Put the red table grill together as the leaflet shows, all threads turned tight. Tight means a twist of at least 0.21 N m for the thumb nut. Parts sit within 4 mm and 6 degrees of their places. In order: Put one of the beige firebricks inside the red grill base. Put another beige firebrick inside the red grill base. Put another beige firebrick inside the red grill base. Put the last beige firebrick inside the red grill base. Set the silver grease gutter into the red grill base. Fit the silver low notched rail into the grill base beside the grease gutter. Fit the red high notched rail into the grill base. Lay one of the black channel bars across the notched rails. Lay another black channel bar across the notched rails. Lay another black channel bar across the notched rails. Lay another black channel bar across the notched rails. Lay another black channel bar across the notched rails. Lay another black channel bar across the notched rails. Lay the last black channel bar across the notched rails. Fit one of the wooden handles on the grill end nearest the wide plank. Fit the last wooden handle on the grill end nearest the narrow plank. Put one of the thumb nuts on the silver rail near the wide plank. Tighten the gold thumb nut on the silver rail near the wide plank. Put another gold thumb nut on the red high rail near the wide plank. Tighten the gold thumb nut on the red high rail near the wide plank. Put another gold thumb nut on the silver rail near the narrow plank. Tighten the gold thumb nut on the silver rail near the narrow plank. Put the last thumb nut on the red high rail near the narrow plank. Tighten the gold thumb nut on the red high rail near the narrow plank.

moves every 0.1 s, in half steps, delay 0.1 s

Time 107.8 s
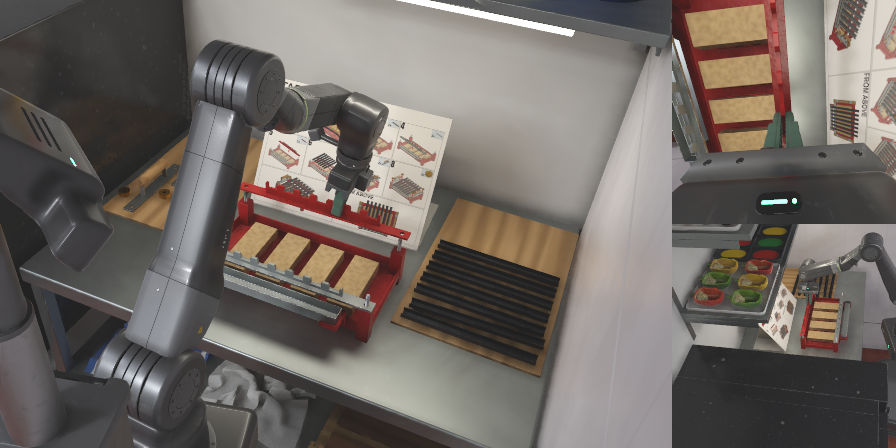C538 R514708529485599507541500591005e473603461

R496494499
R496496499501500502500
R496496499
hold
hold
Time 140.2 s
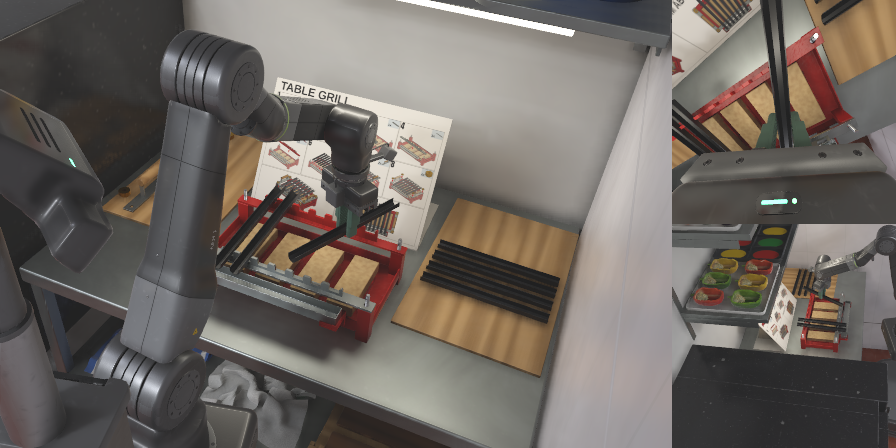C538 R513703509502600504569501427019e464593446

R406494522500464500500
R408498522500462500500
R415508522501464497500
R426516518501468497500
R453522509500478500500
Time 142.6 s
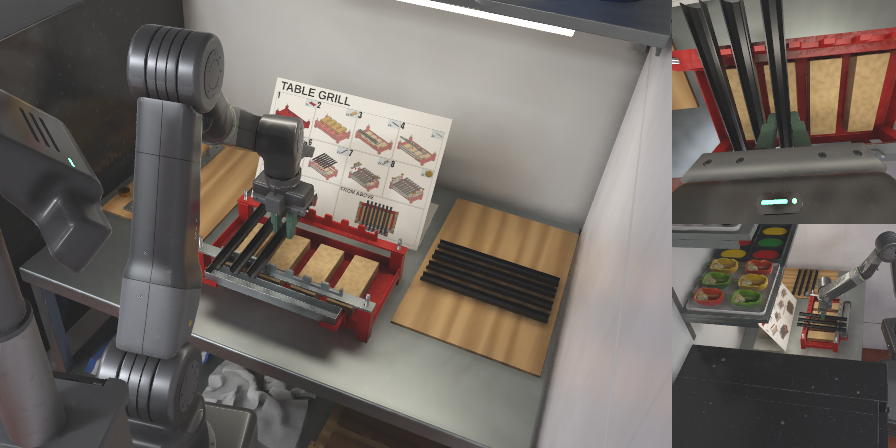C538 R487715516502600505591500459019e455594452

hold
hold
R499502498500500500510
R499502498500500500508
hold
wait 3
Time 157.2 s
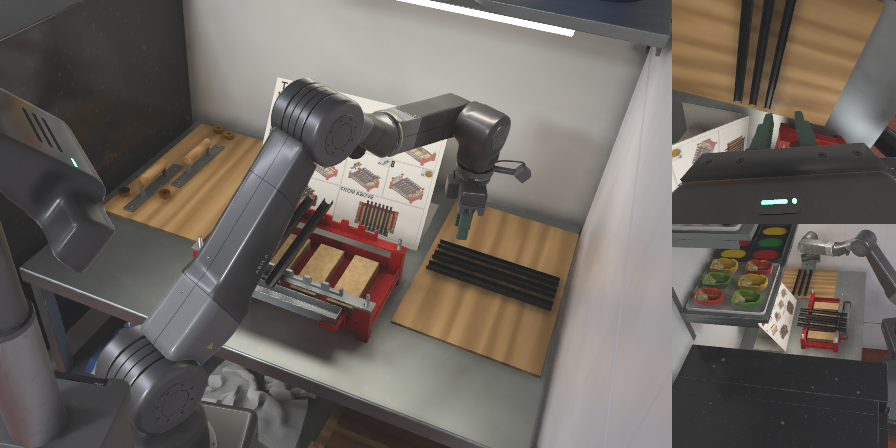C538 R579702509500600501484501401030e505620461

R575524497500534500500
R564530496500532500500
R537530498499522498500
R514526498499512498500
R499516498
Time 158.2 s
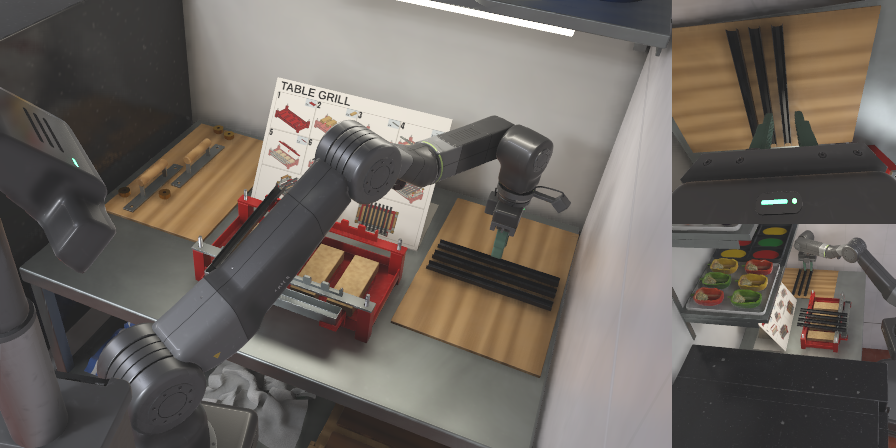C538 R595712508500600500458500409030e516634464

hold
hold
hold
R496496499
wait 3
R499524498
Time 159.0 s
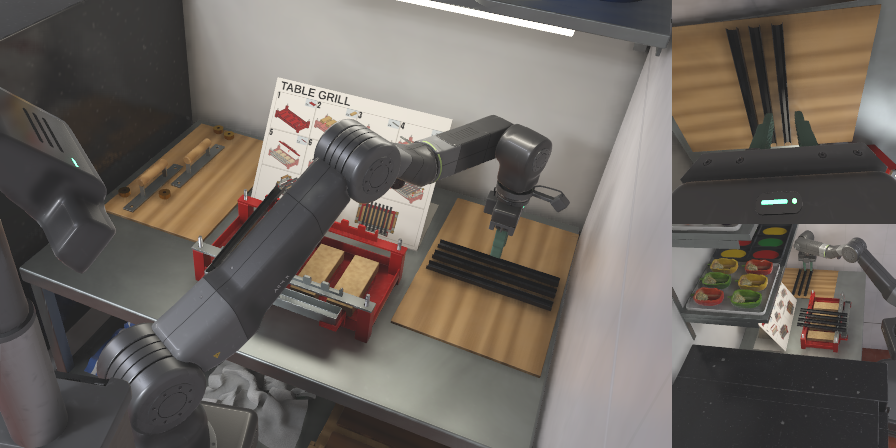C538 R595712508500600500458500409030e515634464

R499552498500502500500
R497576497
R497584497
R497578499
R497562499
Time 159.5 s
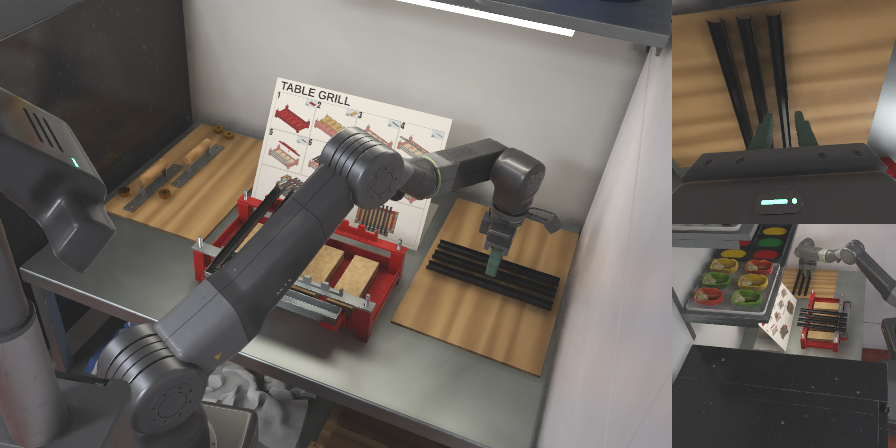C538 R595729508500600500457500410030e518640466

R497540499
R497522499
R497510499
R497506499
hold
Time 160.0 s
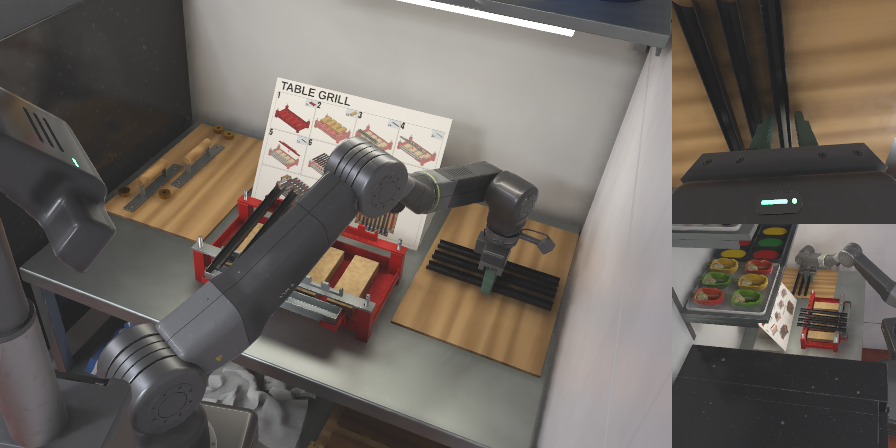C538 R595738508500600500457500410030e520643467

R499498498
R499496498500500500470
hold
R497500499
hold
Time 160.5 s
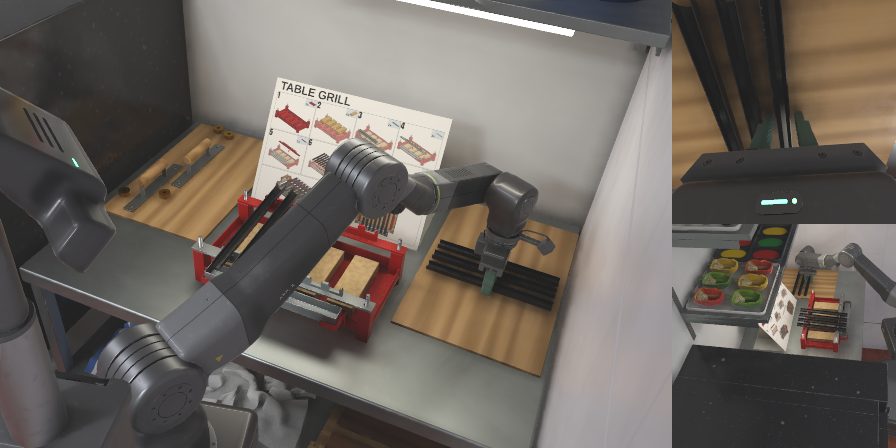C538 R595738508500600500457500410019e520644468

hold
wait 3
R497470499500498500500
R496438499502494499500
R491410499502482499500
R484404497500470500500
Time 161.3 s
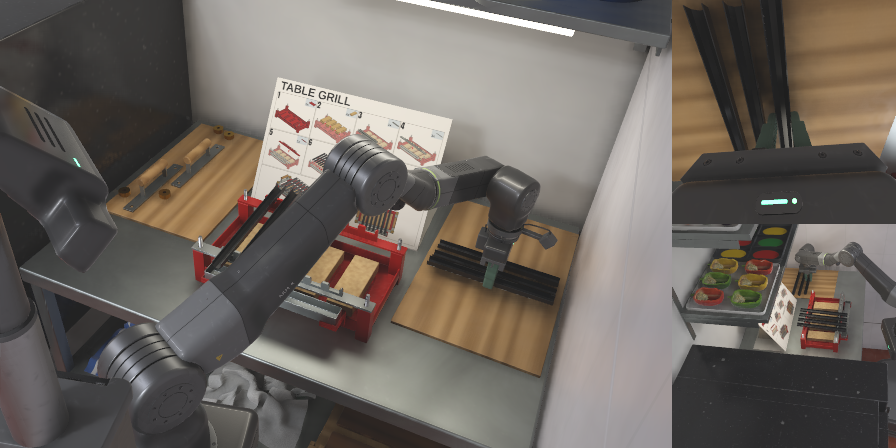C538 R595730508500600501460501408019e517638466

R474404498502464499500
R462410500502462499500
R447418499499462498500
R434428498499462498500
R422440498502462499500
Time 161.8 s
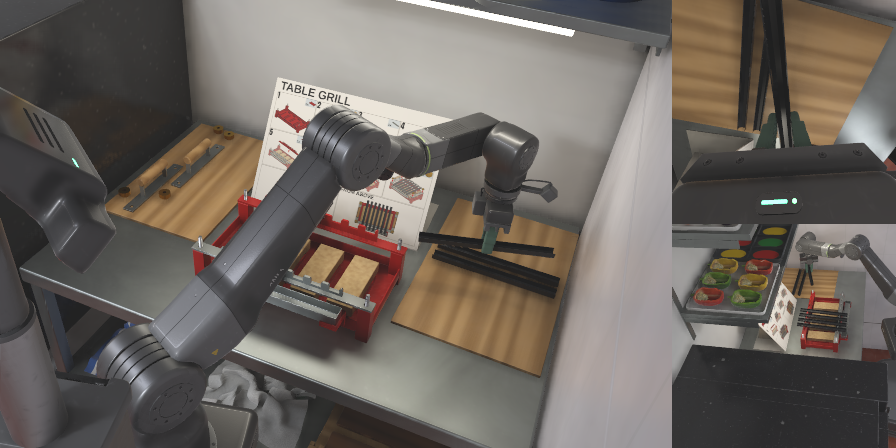C538 R585707508501600501494501400019e506621461

R415450498502462499500
R409462498500464500500
R407472499500464500500
R405482500500462500500
R403486498501462497500
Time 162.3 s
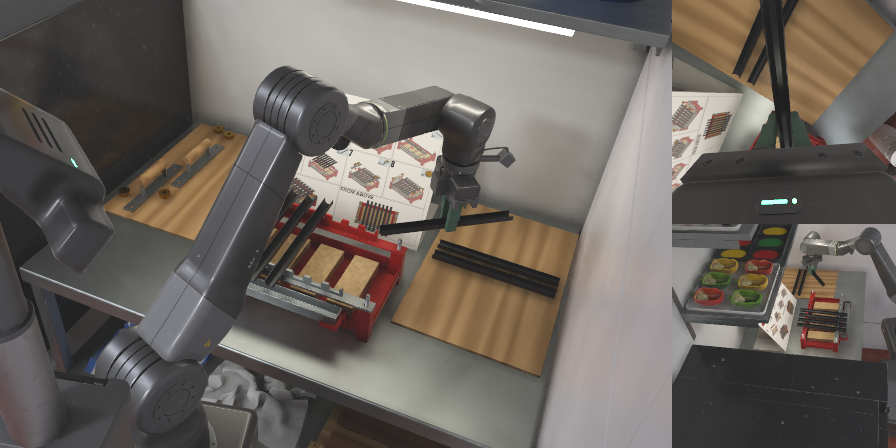C538 R562697508501600503529502404019e489605455

R401490499501462497500
R401490499500462500500
R403494498500464500500
R403496498501464497500
R401498499501462497500
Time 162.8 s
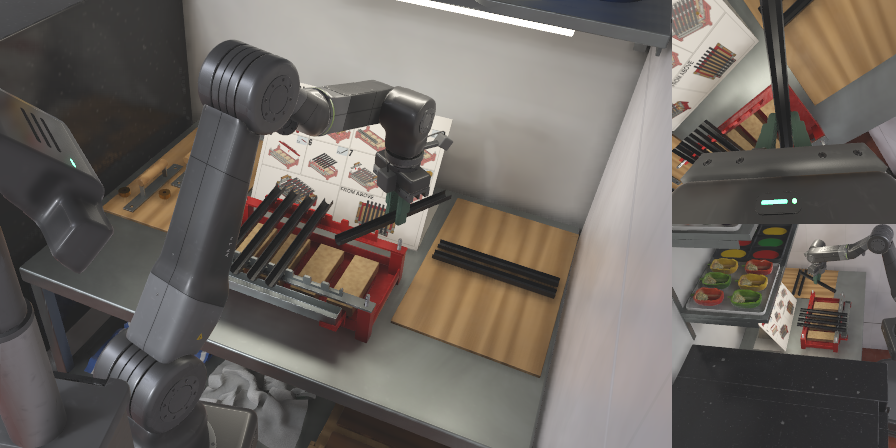C538 R536695508502600504560502420019e473595447

R401502499500462500500
R403512498500464500500
R407522499499464498500
R422536498501464497500
R441546498502468499500
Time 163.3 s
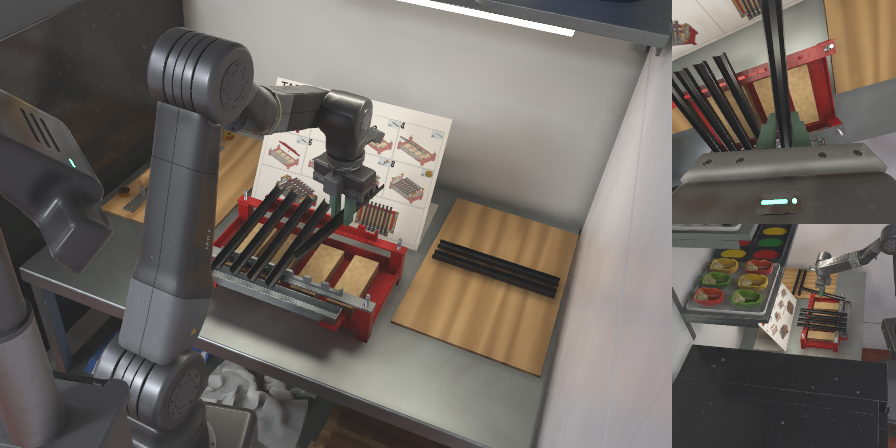C538 R510699508503600504584500446019e461591443

R466542499500478500500
R487534498500488500500
R497522499
R499512498
hold
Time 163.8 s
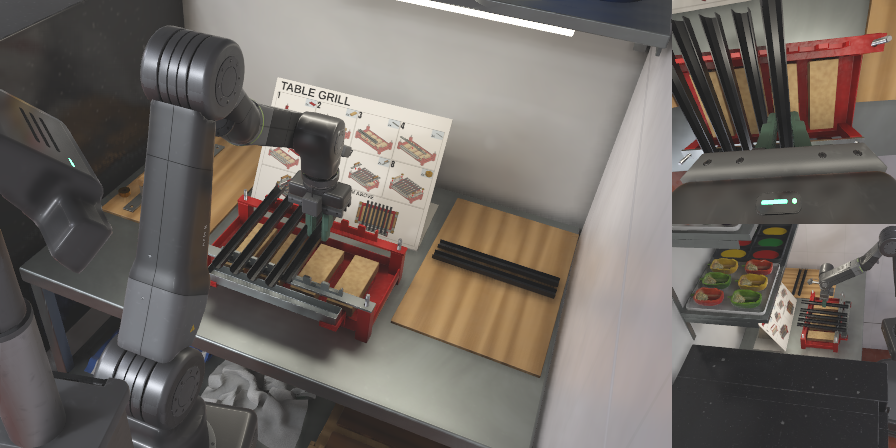C538 R504708508502600505591500459019e461592446

R499500498
hold
hold
hold
R499512498
R499526498
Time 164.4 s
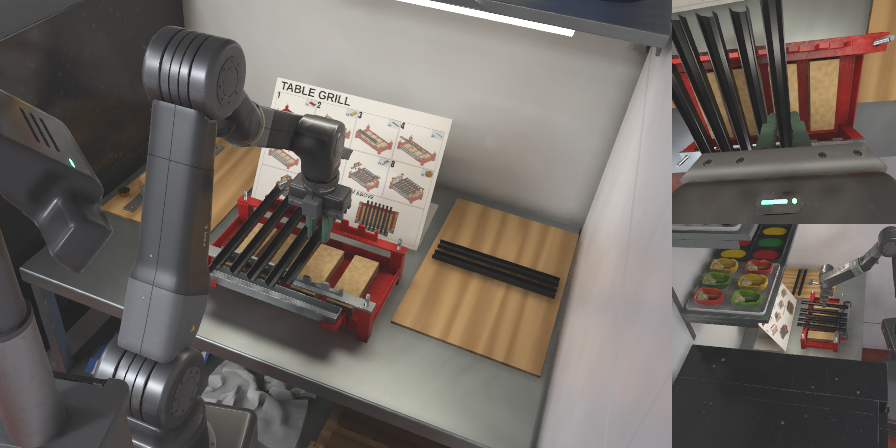C538 R504710508502600505591500458019e462593447

R499530498
R499524498
R499512498
hold
hold
R497500499499498498510
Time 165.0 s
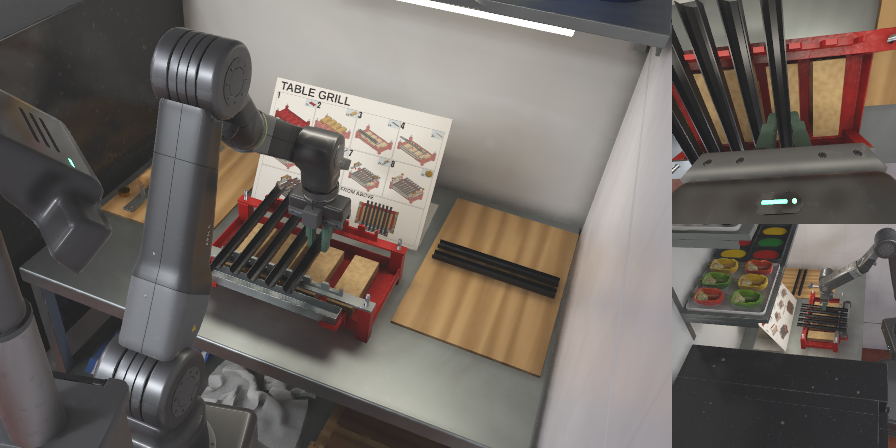C538 R505715508502600505591500458019e463594450

R497500499499498498508
R497500499500500500500
hold
hold
hold
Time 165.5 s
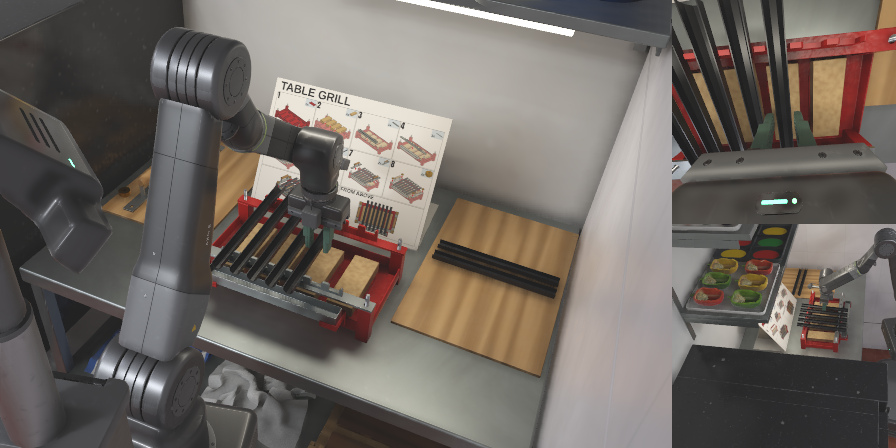C538 R504715508503600505591500459027e463594450

hold
hold
hold
R499500498
hold
R501500497
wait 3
R497470497500502500500
R501440496500506500500
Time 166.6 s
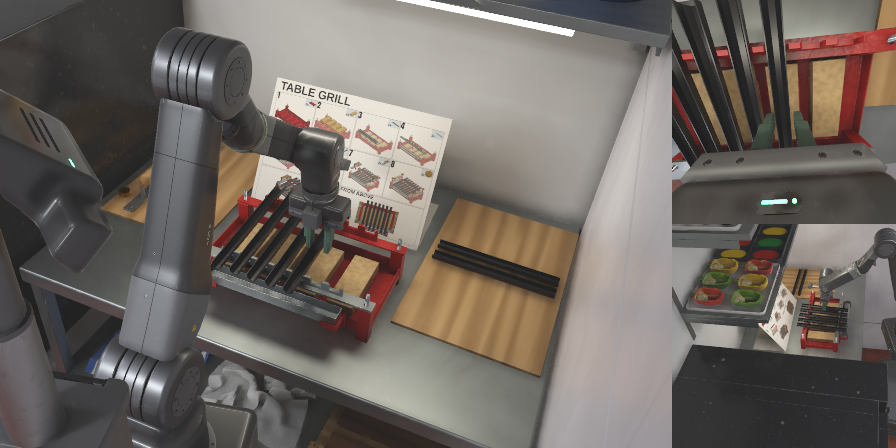C538 R505713508503600505591500458027e462594449

R520430498501518502500
R544440500499530503500
R566458503499538503500
R577472504501538502503
R582484505501538502500
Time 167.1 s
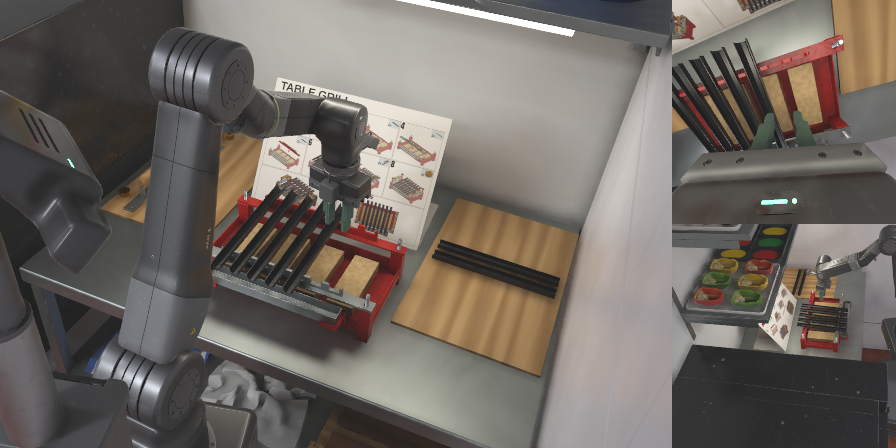C538 R518700509502600504577501436027e466593446

R582490507499538503500
R582496507498538501500
R582500507500536500500
R582502507500536500500
R584502506500538500500
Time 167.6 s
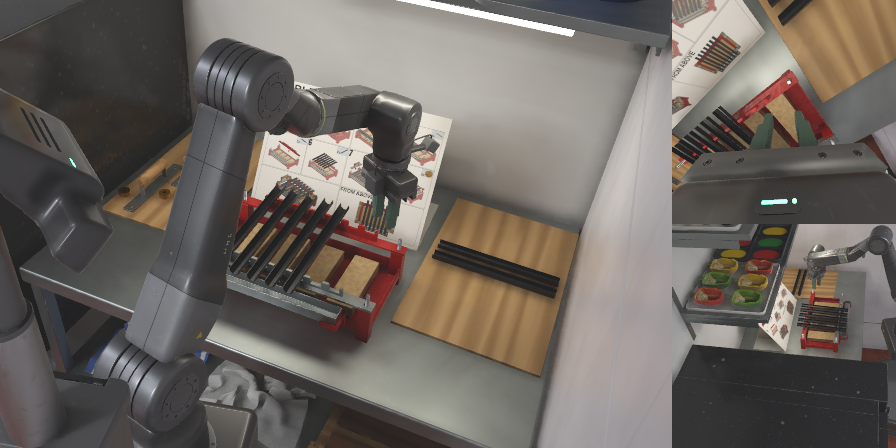C538 R540699511501600503550502413030e479600453

R582502507500538500500
R582502507500538500500
R582504507500538500500
R582504505501538502500
R580504505501536502500
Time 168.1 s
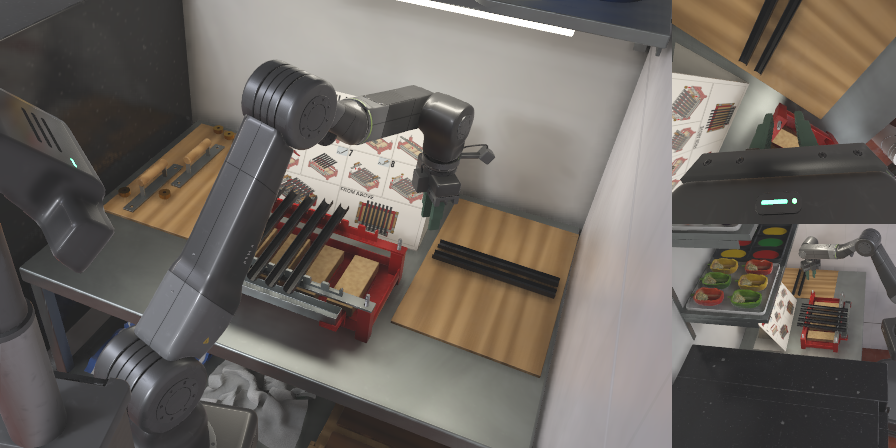C538 R564700513501600502516502401030e493611459

R580506507498536501500
R582508507498538501500
R580510507500538500500
R580512507499538498500
R578516508499536498500
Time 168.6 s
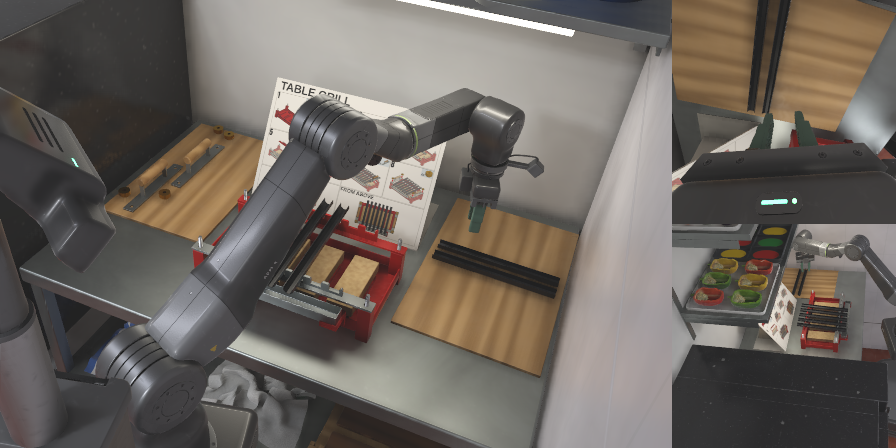C538 R586703516500600501481501402030e509628466

R571524506500534500500
R560530503500532500500
R537528503500522500500
R513524500500512500500
R499516498
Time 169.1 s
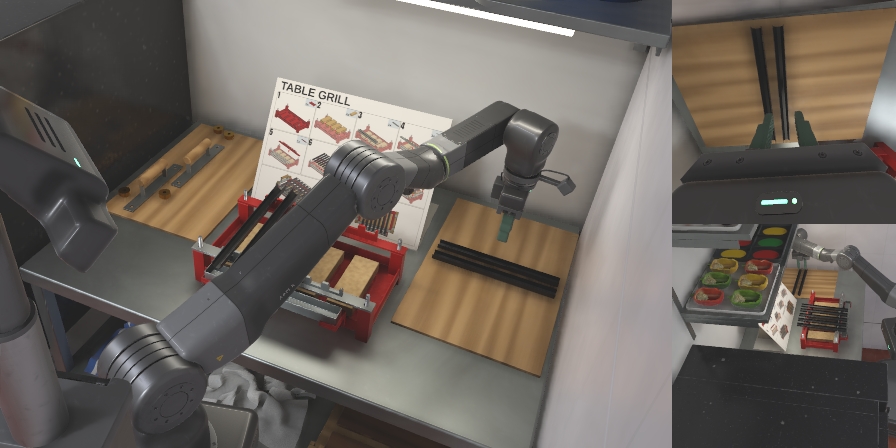C538 R599710517499600500458500409030e520647470

R499510498
R497506499
R497502499
hold
hold
hold
